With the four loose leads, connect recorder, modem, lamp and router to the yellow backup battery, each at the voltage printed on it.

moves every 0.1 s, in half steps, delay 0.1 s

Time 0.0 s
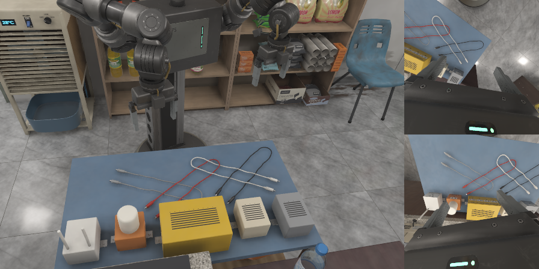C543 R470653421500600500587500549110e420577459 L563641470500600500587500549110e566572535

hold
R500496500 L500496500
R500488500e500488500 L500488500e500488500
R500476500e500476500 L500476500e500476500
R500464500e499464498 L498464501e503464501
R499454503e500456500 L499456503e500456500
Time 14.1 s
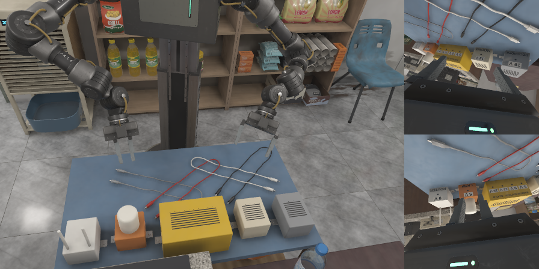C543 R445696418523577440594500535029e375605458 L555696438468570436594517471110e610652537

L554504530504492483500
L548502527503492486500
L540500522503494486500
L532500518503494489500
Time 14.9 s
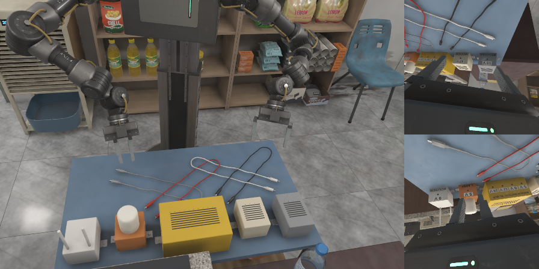C543 R445696418523577440594500535029e375605458 L571697447486576437598501480110e615644546

hold
hold
hold
L490506492503502498494
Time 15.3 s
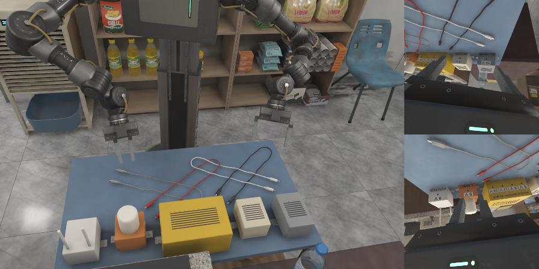C543 R445696418523577440594500535029e375605458 L572696448487576437598500480110e615643547

L477514482505506497478
L456526464510516496500
L438538449515524493470
L421548434519530488500
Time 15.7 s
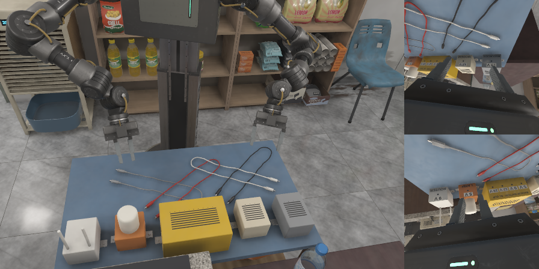C543 R445696418522577440594500535029e375605458 L566700443484579441596499473081e615646539

L409554427520532487470
L402556422521536484500
L404556423520536483478
L417554420517532485500
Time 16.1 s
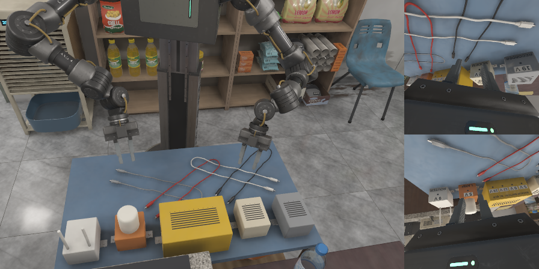C543 R445696418522577440594500535029e375605458 L548711429481588457587495452037e605655510

L434550421513526487497
L462544427506516491500
L485536439504508495500
L501526457
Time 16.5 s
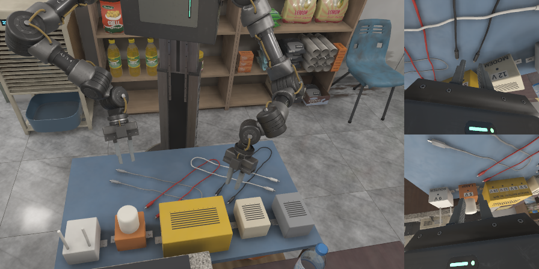C543 R445696418523577440594500535029e375605458 L537721414482592466578493438028e588660488

L504514469
L505506485
L501502494
hold
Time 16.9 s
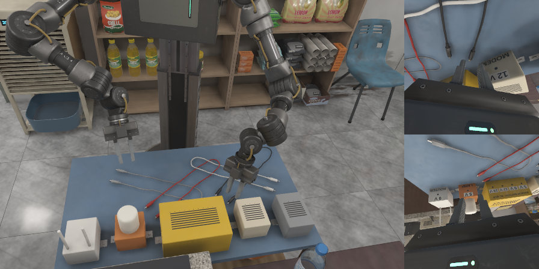C543 R445696418523577440594500535029e375605458 L538724408482593467578493438028e585659483

L500500500
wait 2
L500508500500502500500
L501518502500502500496
L500532504500502500500
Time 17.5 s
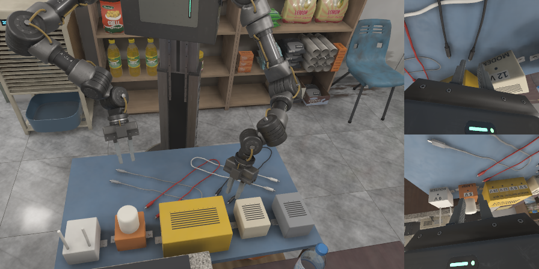C543 R445696418523577440594500535029e375605458 L538725408482593467578493437028e585659484

L502540503497504499495
L501536502
L501524502
hold
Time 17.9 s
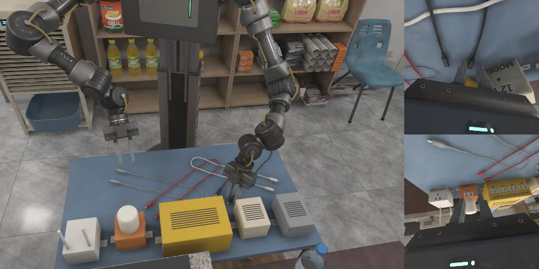C543 R445696418523577440594500535029e375605458 L538732408481592467576492436023e584661485

L500504500500500500500
L500500500
L500500500500500500477
hold
hold
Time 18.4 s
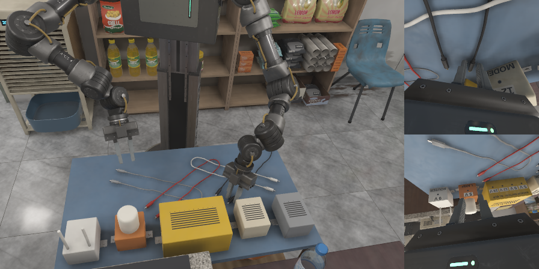C543 R445696418523577440594500535029e375605458 L538733409481592467576493436022e584661486

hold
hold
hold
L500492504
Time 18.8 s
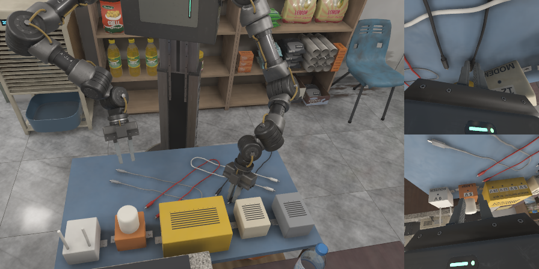C543 R445696418523577440594500535029e375605458 L538733409481592467576492436010e584661486

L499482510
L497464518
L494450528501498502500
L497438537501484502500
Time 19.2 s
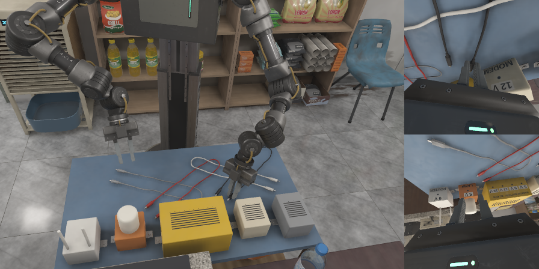C543 R445696418523577440594500535029e375605458 L537728411481592466577492436010e585661487

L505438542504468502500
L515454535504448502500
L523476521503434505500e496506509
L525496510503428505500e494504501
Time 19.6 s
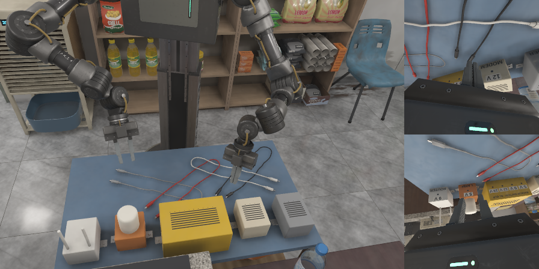C543 R445696418523577440594500535029e375605458 L539718418488593464590495457000e588661490

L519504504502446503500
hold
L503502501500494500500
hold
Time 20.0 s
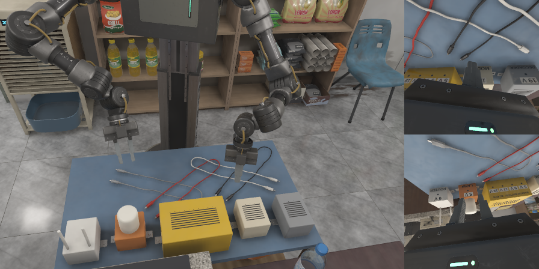C543 R445696418523577440594500535029e375605458 L542718419497593463599497486000e587662490

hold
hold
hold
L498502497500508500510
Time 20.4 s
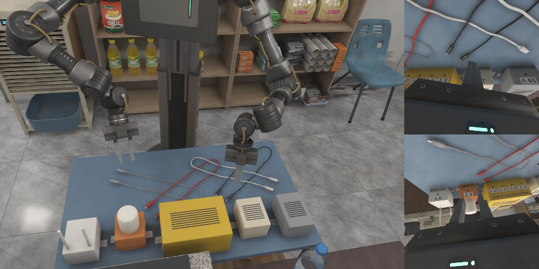C543 R445696418523577440594500535029e375605458 L542718419497593463599497485000e587662490

L493506493500518500513
L488512484501536502500
L483516477500552504510
L482520471500562504500
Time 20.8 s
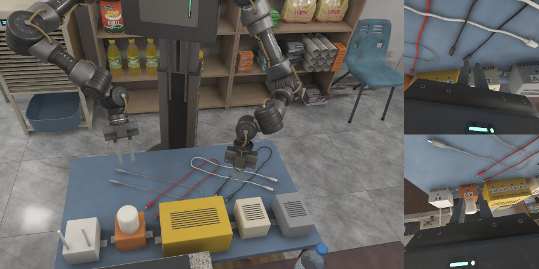C543 R445696418523577440594500535029e375605458 L540720417491593464595498469019e588661490

L480520472499562503504
L483516477501550502500
L488510484501536502500
L492504491501520502500
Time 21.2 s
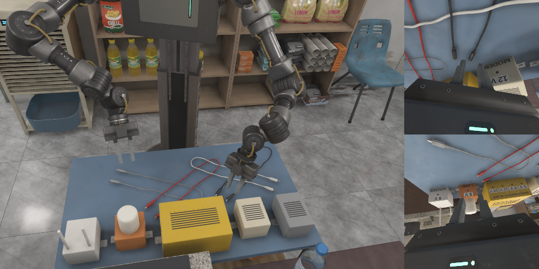C543 R445696418523577440594500535029e375605458 L537723412477593471577500436027e588658485

L496502498500510500500
L500500500
hold
hold
